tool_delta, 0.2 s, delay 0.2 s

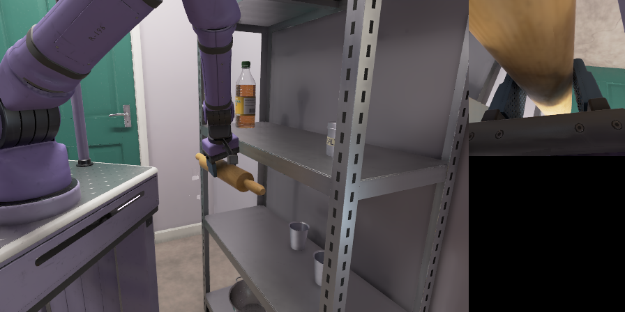R -36 239 821, 3 93 36, -85 22 -48, 55. Camera 1206, 0 24 97, 100 -1 0

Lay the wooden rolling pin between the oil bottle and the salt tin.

R445453428500499500490
